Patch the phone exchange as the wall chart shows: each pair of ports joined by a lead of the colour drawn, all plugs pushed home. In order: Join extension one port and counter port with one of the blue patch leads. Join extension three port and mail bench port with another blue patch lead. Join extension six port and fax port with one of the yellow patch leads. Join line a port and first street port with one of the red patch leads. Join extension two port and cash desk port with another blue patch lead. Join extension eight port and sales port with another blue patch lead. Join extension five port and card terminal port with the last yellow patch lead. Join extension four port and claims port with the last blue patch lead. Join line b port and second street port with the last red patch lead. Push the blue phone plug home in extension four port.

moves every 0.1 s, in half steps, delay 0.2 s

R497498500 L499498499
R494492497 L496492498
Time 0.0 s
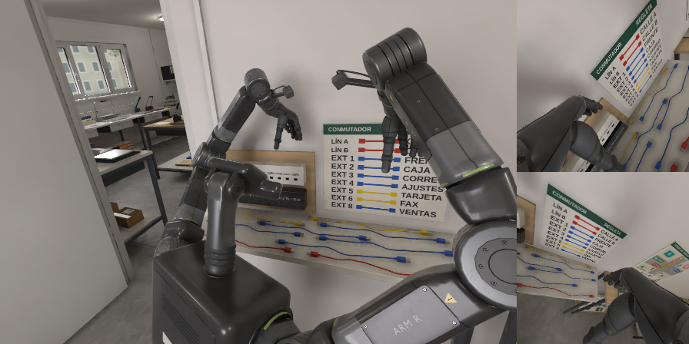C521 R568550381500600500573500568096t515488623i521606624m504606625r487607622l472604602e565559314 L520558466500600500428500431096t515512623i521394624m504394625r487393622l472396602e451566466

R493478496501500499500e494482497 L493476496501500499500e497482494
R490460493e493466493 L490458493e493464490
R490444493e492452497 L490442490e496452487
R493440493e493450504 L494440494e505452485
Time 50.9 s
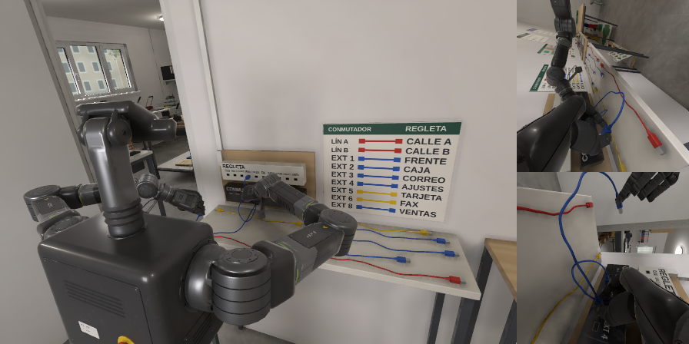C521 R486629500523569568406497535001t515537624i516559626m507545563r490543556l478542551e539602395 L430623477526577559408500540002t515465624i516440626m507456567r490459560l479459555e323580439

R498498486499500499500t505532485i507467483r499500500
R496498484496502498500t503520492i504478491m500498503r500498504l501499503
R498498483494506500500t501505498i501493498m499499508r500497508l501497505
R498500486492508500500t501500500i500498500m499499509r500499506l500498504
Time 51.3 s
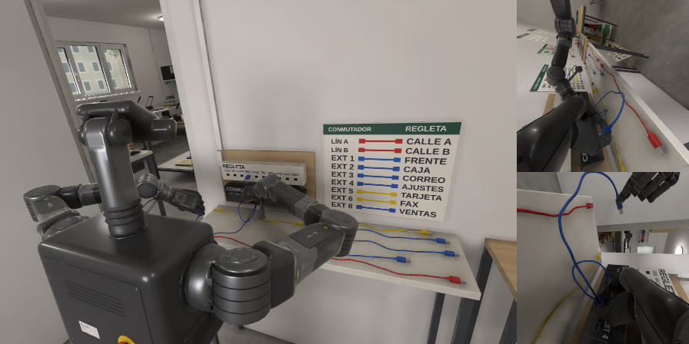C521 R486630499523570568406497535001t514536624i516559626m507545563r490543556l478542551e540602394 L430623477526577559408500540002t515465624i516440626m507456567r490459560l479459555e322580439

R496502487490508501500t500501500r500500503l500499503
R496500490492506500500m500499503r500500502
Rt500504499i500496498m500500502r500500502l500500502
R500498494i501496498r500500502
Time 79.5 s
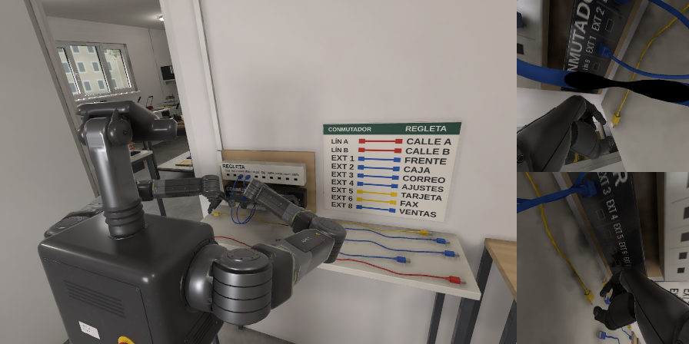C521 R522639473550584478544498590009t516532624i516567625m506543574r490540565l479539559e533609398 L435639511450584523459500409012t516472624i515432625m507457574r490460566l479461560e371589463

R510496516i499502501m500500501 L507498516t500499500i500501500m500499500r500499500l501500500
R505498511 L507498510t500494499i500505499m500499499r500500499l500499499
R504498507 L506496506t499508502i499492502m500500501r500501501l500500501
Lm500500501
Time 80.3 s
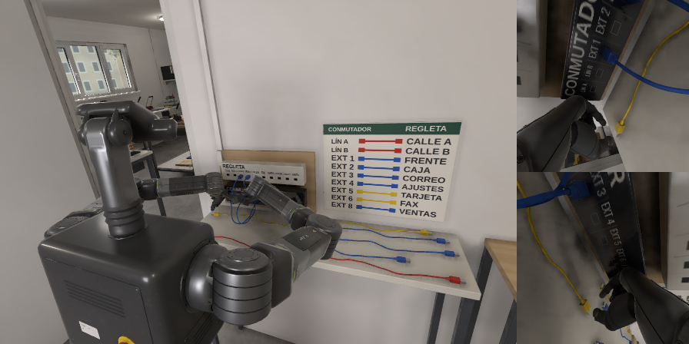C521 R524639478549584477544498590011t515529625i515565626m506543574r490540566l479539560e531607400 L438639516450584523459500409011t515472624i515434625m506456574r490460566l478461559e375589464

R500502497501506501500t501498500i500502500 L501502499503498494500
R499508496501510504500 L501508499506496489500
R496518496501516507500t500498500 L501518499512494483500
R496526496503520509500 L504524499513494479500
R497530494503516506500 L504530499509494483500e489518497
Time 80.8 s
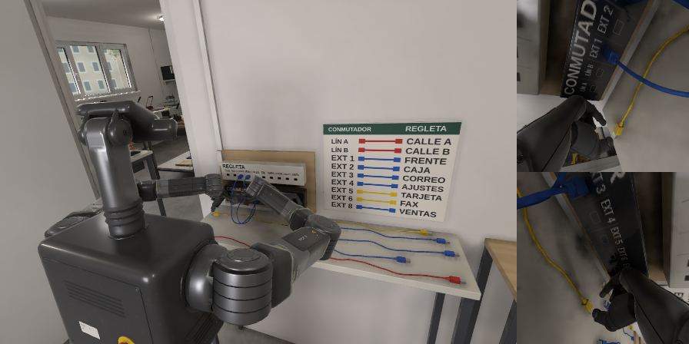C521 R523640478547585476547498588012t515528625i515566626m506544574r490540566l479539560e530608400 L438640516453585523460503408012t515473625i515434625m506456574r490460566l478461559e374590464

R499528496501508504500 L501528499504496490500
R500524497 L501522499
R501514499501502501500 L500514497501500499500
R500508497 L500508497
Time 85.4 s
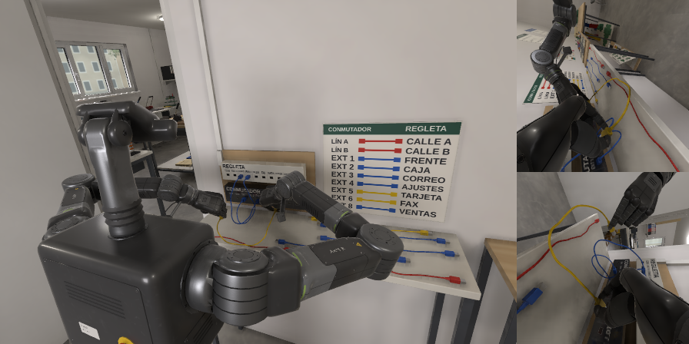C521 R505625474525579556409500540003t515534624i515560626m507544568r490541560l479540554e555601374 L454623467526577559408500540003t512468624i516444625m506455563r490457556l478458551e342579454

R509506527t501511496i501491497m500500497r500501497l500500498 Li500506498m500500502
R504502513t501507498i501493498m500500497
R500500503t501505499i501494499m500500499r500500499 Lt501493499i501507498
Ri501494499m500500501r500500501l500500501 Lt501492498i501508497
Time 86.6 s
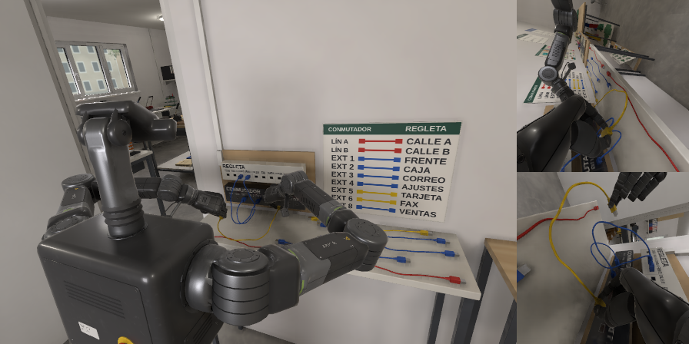C521 R508629485524580555409499540002t515535624i516560627m506544568r490541560l479540555e550602381 L453623467526577559408500540004t512468624i516443625m507455564r490458557l478459552e342579454

R500500511501498501500m500501497r500501498l500501498
R500500511r500501498
R501498510 Lt501493498m500500501
R504496510501498499500 Lr500500501
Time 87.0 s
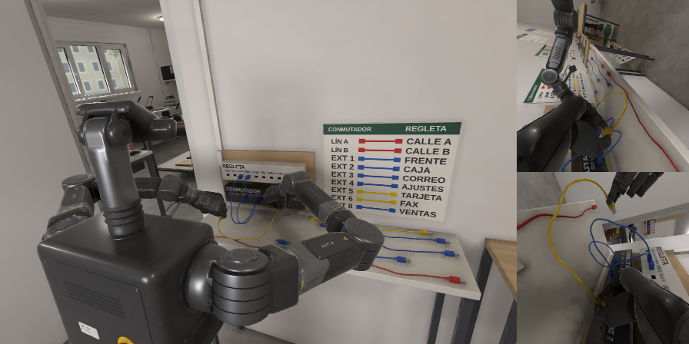C521 R509630488522580556408497539001t515536624i516560626m507544564r490542558l479541553e549603382 L453623467526577559408500540004t512468624i516443626m507455564r490458557l478459552e342579454

R508494509504494499500t501521492i503479492l500500499 Li501507498l500500501
R511492506506492497500t501524490i504476490
R514494506506494497500t500527488i504473488
R514494506506496497500t501530486i506469485
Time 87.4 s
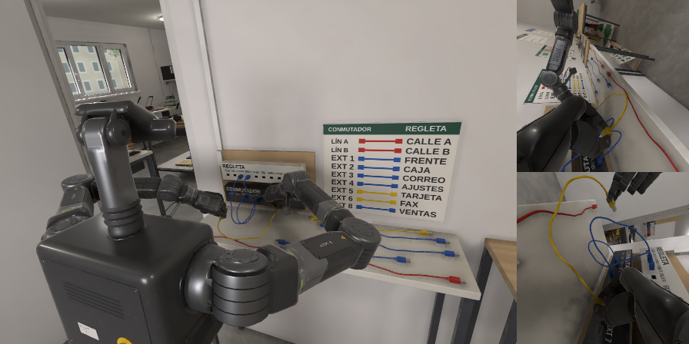C521 R508630489521579557407497537001t518536624i516560626m507545563r490543557l478541551e548603384 L453623467526577559408500540004t512468624i516443626m507455565r490458558l478459552e342579454

R510496504504498499500t501532484i507466483
Rt501533483i506464481
hold
hold
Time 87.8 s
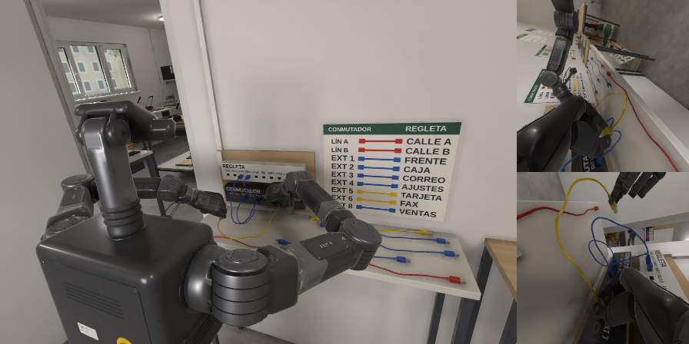C521 R509629490519577560406498533000t518537624i516560626m507545563r490543556l478541551e548603383 L453623467526577559408500540004t512468624i516443626m507455565r490458558l478459553e342579454

R508496506506500497500 Lt501494499m500500501
R511496509509500497500
R514498512513502496500
R517498515514502495500 Li501506498r500500501
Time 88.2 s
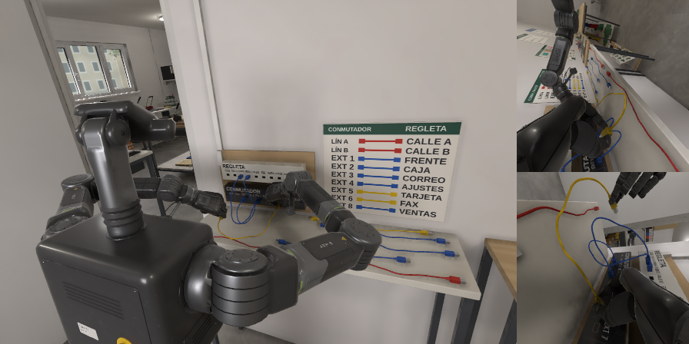C521 R509629490519577561406498533000t518538624i516560626m507545563r490543556l478541551e548603383 L453623467526577559408500540004t512468624i516443626m507455565r490458558l478459553e342579454

R517500517t499532483 Li501505498l501500501
R519500520507502496500 Lm500501501
R517500517504502499500 Lt502494499r500501501
Rt500531484i507463480
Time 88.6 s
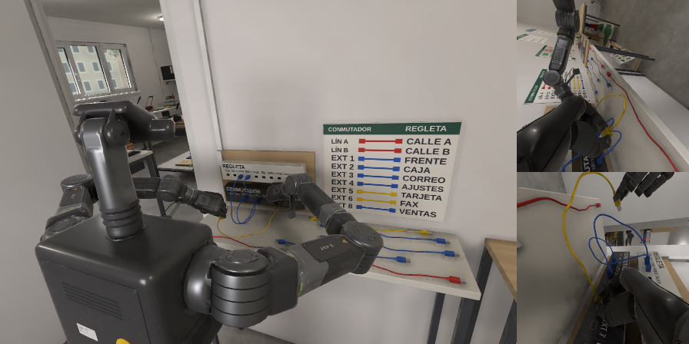C521 R510629491521572566405498532000t519538624i516560626m507545563r490543556l478541551e549604382 L453623467526576559408500540004t512469624i516444626m507455565r490458558l478459553e342579454

R514500514 Lt501493498i501506498
Lr500500499
hold
R510500510t499516494i503480493
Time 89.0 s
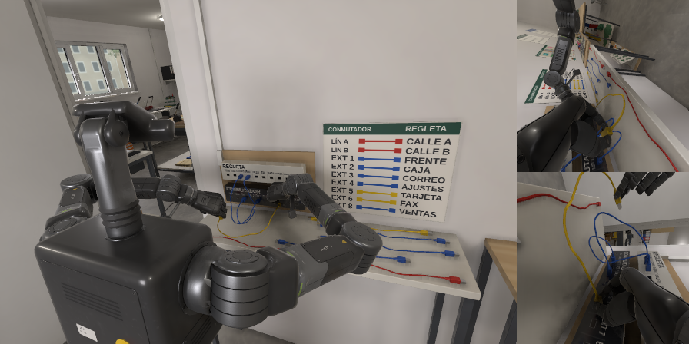C521 R511629492521571567405498532000t520539623i516560626m507545563r490543556l478541551e548605383 L453623466526576559408500540004t513469625i516443625m507456566r490459559l479459554e342579454

R506500506t499500500i500499500 Lt501493498i501507498m500499499r500499499l500500499
R501500501t500499500i500501500 Lt501492498
R496500496t499499500i499501500 Li501508497m500499498r500499499
R493500490t500499499i500502499
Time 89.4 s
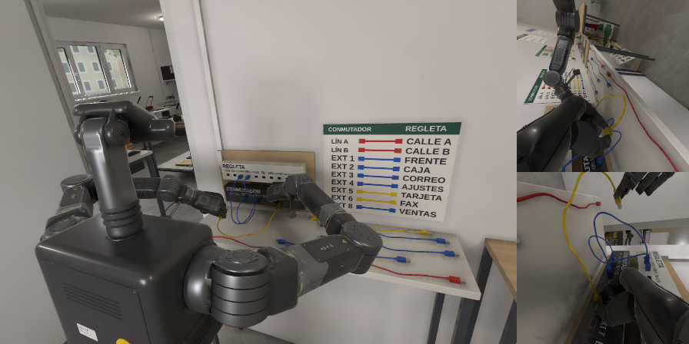C521 R511628492521571567405498533001t521538624i516561627m507545563r490543556l478541551e548605382 L453623467526577559408500540004t512468624i516443625m507456566r490458559l479459553e342579454

Rt500498499i500502499
Rt498496500i500503499m500498503r500499502l500499503
R497496497t495495501i499502500m500499504r500497504 Lt502491498m500500499r499500499l500499499
Ri499500500m500499508r500498506l501498506 Lr499500498
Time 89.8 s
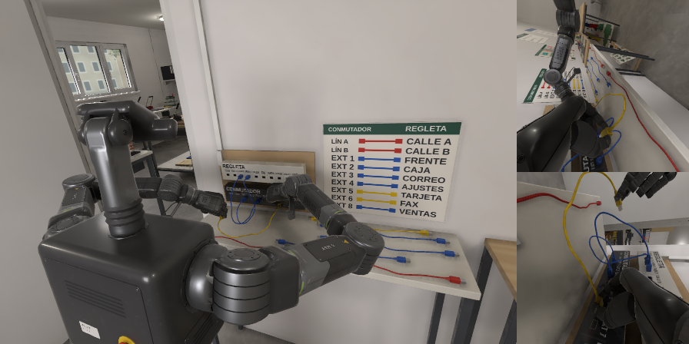C521 R510629492522571567406498533004t520535624i516563626m507545563r490543556l478541551e549605381 L454623467526577559408500540004t512468624i516444625m507455565r490457558l478459553e342579454

Rt497498501r500499503 Li502509497m500500499
Rr500500502l500500503 Lm500500499r500499499l500500499
Rt499500500m500500502r500500502l500500502
R499500499500508497500m500500502
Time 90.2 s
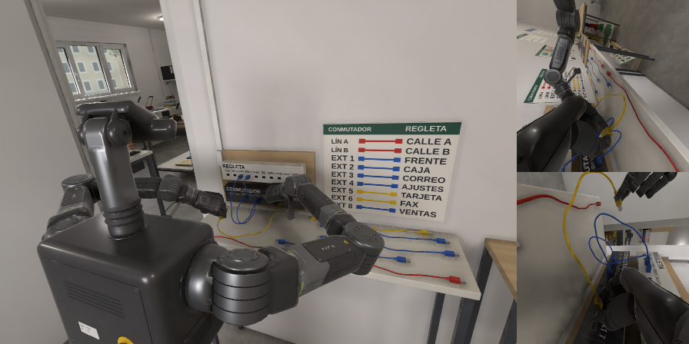C521 R510629491522571567406498533010t516530624i515565626m507543570r490540562l479539556e549605381 L453623467526577559408500540004t512468624i516444625m507455564r490458556l478458552e342579454

R497502500499516496500r500500502l501500502 Li500508498
R497502500m499500502r500500502
Rr500500502
Rl500500501 Lt501493498i501507497
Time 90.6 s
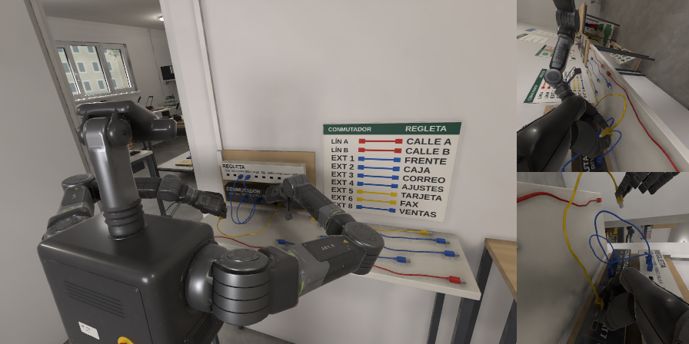C521 R510629491527571566408499538009t515530624i515564626m507543573r490540564l478539558e549605382 L453623467526577559408500540004t512468624i517444625m507455563r490457556l478458551e342579454

Lt501495499m500500501r500501501l501500501
Li501505498m500501502r500501502l501501502
Lt502494498i501505498m500501503
Rt500503500i501496500 Lt502491498i501507498m500500501
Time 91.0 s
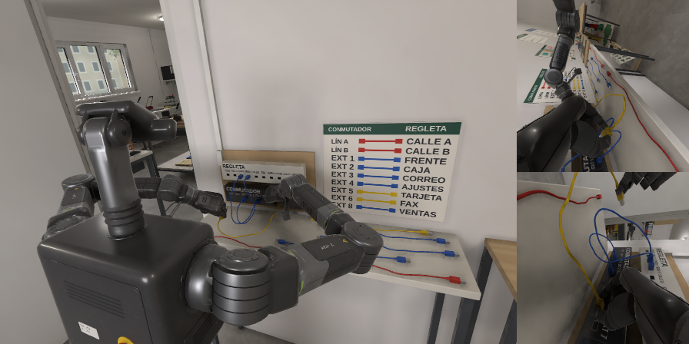C521 R510629491528571565408500540009t515530624i515564626m506543574r490540566l479539560e549605382 L453623467526577559408500540004t512468624i516444625m507455563r490457556l478458551e342579454

Rt500505500i501494500
Rt500505500i501493500 Lt501490498i501509497m500499499r500500499l500499499
Rt500505500i500493500 Lm500500498r500499498
Rt500506498i500492497 Lt501492498
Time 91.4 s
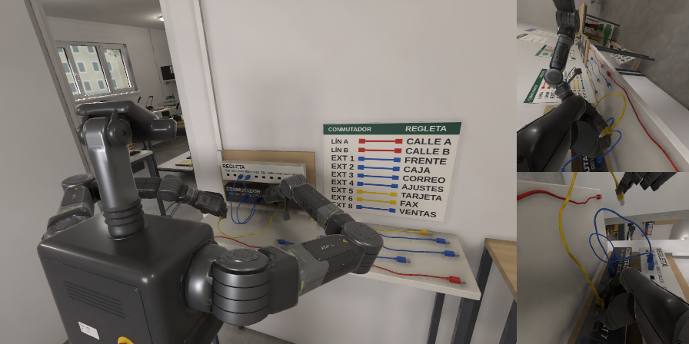C521 R510630491528571565408500540006t515532624i516561626m506543574r490540566l479539560e549605382 L453623467526577559408500540004t512468624i516443625m507455565r490458558l478459553e342579454

Rt502519493i503480492m500500498r500500498l500500498 Li502508498
Rt503531486i506470484m501500497r500500497l501500497 Lt502493498i501507498
Rt504534483i507467481 Lm500500501r500501500
Rt504534483i507466481m500500497r500500497l501501497 Lt502494499i501506498r500501501
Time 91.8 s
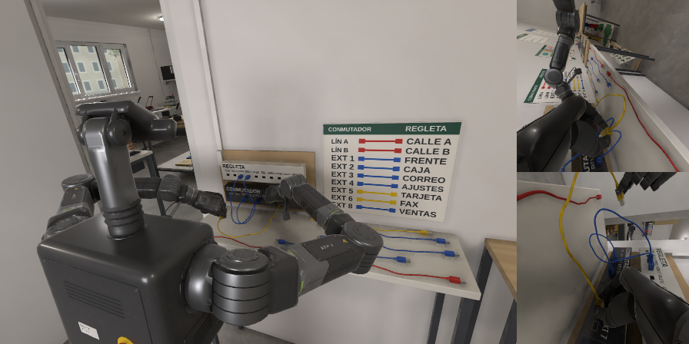C521 R510630491528571565408500540002t515534624i516558626m506543574r490540565l479539560e549605382 L453623467526577559408500540004t512468624i516443625m507455563r490457557l478458552e342579454

R501498499i507467482m500500497r500500497 Lt502495499m500500502r500501502l501501501
R503498500m500500497l500500498 Li501505498m500500502l501501502
R506498506m500500497r500500497l500500498 Lm500500502
R510498510 Li500504499m500501502r500500501
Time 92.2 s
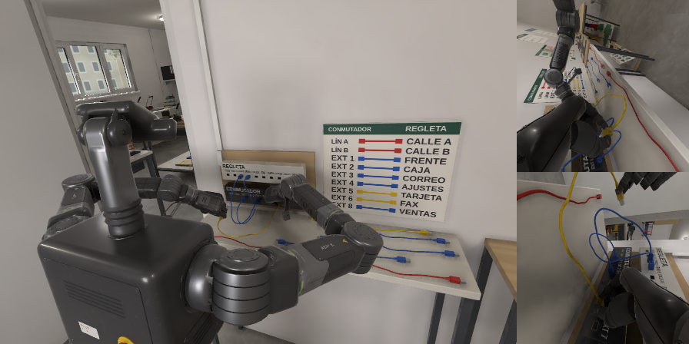C521 R510630492528571565408500540001t515535624i516558625m506544570r490540561l479540556e549605382 L453623467526577559408500540004t512469625i517444626m507455564r490458557l478459552e342579454

R512498513t504533484m500500497r500501497l500501498 Lt500494498i500505498
R514500514501502499500 Lt501493498i501506498
R514500514m500500497l500501498 Lt500494498i501507498m499500499
Rt502533484r499501499 Lt501492498i501508498r500500499
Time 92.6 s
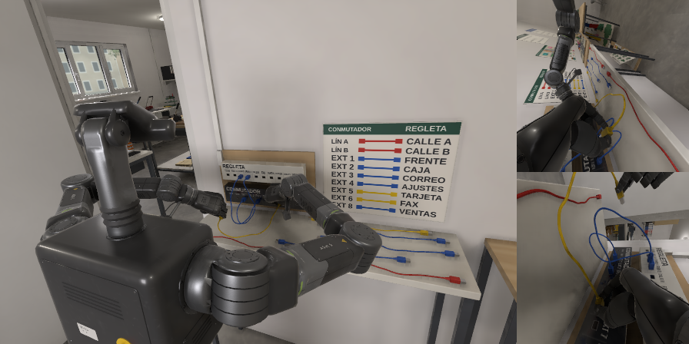C521 R510630492527571565408500539000t516535624i516558626m506544567r490540558l479540554e548605383 L453623467526576559408500540004t513468624i516443626m507456567r490458559l479459554e342579454

Lt501491498i501509497m500499498r500500498l500499499
Rt503533484m500501498r499501499l500501499 Lm500499498r500499498l500499498
Lt501492498i501508497
R511500512t501518494i503482493m500501500 Li501506498
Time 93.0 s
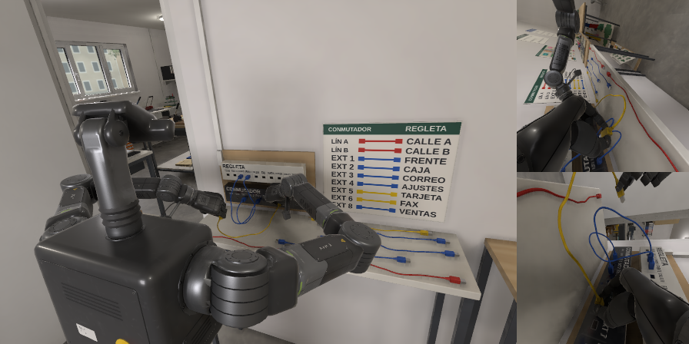C521 R510629492528571565408500540000t517535624i516558626m507544564r490542557l478541552e548605383 L453623466526576559408500540004t512468624i516443626m506456566r490458559l479459554e342579454

R508500506t499500500i500499500m500499501r500500501l500499501 Lt501493498
R504500502t499499500i500501500m500499501 Ll500500501
R500500497t499498500i499501500 Lr500501500
R496498493i500501499
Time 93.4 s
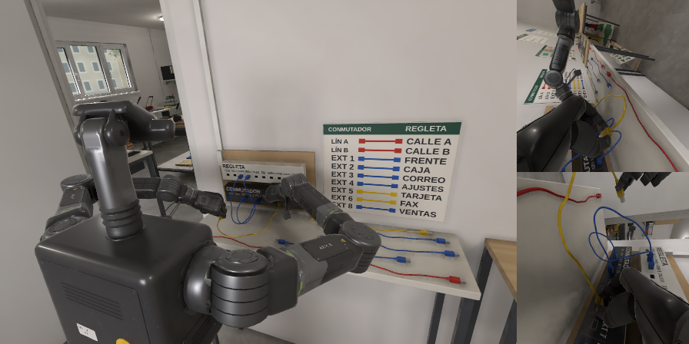C521 R510629492528571565408500540002t518535624i516559626m507545563r490542556l478542551e548605383 L453623467526577559408500540004t512468624i516444625m506455564r490457557l478458552e342579454

Rt500498499i500502499
Rt500496499i500503499
R499498496t500497500
Rm500499503r500500502l501500502
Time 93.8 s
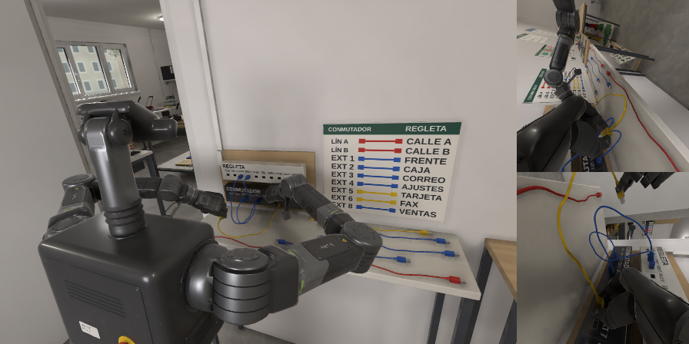C521 R510630492529571565408500540005t517533624i516561626m507544564r490542557l478541552e549605382 L454623467526577559408500540004t512469624i516444625m506455564r490458557l478458553e342579454

Rt499500501m500499507r500500504l500500503
Rr500499503l501498505
R500496497r500500502l500499503
R499490496t499500500m500500502r500500502
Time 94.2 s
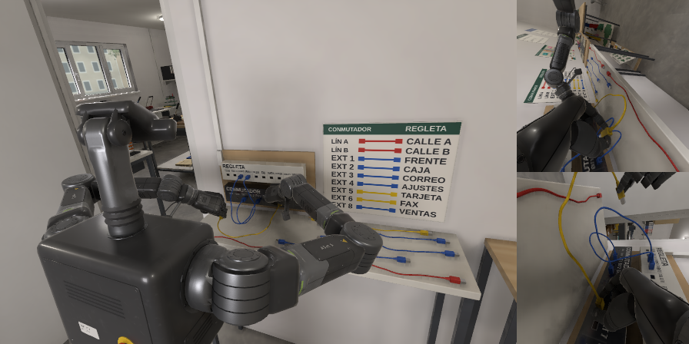C521 R510630492529571565408500540009t517529624i516564625m507543567r490542559l478541554e549605382 L453623467526577559408500540004t512469624i516444625m506455564r490458557l478458553e342579454

R496484490m500500502r500500502l500500502
R492470477m500500502r500500502e513482490
R490460460m500500502r500500502
R489454436r500500502l501500501 L500496497
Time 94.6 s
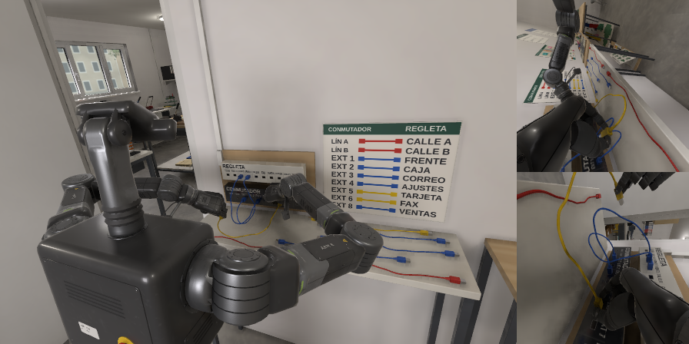C521 R510628491529571565408500540009t516530624i516564625m507543571r490541562l478540557e549604382 L453623467526577559408500540004t512469624i516444625m506455564r490458557l478458553e342579454

R488454415499502501500m499501502 L506490497
R498456400497508500500 L520472500
R514460393496516501500r500499501l500499501 L535450502
R531462390494522503500 L554428504500502500500
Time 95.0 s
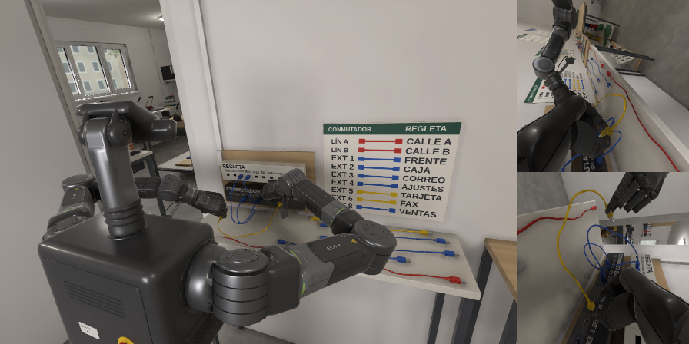C521 R508620480529571565409500541009t515530624i516564625m507543573r490541564l478540559e554600375 L454623467526577559408500540004t512469624i516444625m506455564r490458557l478458553e343579454

R541468389494528506500r500499501 L566412506
R547468387491530505500 L573402507t501492498i501507497r500499499l501500499
R547470392491530505500 L572406509e575444515
R538472409493526504500 L566426520t502492498
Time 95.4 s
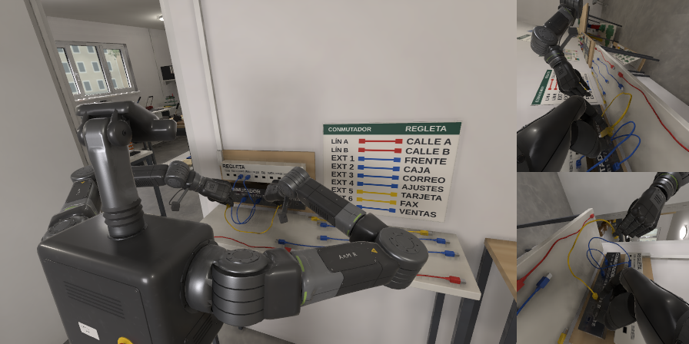C521 R513613458536573558415500553009t515530624i516564625m506543574r490540565l478539560e562596359 L464610468526577559409500541004t512469624i516444625m506455564r490458557l478458553e353572458

R526480431494520503500 L557452534500500500500t503490497i502509497m500500499
R514490462496512501500 L547490552499500501500t503486496i502513495
R505494487 L542512568496500501500t503483495i503516494
L539528576496500501500t503481494i503519492m500500499l500500499
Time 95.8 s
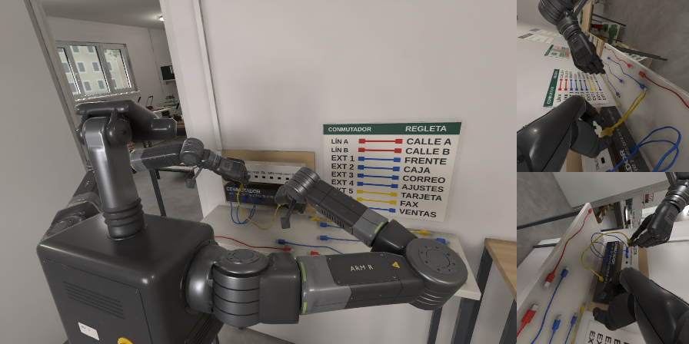C521 R521608438543576548426500567009t515530624i516564625m506543574r490540566l478539560e565591343 L478595472526577558409500540004t512468624i516444625m506455564r490457557l479458552e367563461

L536528573497500500500t504478493i504520491r499500499e546520508
L530524557497500500500t505477492i503521490
L522516540t505479493i504520491
L512508522t505480494i503519492
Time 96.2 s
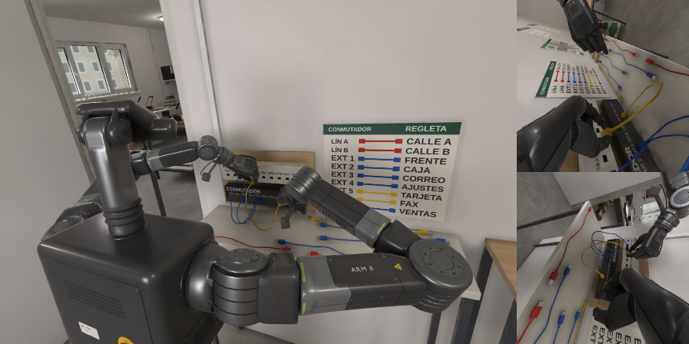C521 R522607437544577546428500569009t515530624i516564625m506543574r490540566l478539560e565590341 L486599485525579556409500541003t511468624i516445625m506455563r490457556l479458551e377567463

L504500510t505484495i502515494
Lt505491498i499508497
Lt507496499i493504498
Lt509495499i499505498m500500501r500500501l500500501
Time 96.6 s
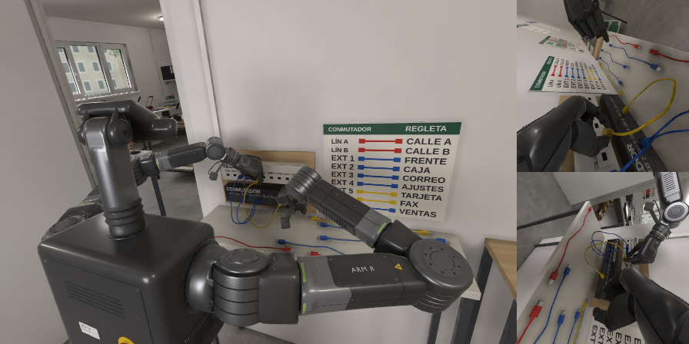C521 R522607437544577546428500569009t515530624i516564625m506543574r490540566l478539560e565590341 L490602493524580555409500541000t510466624i523447625m506455563r490457556l478458551e381569463

Lt506493499i500505499
Lt503492498m500500502r500500502
Lt500492498i501507498r500500501
Li501507497
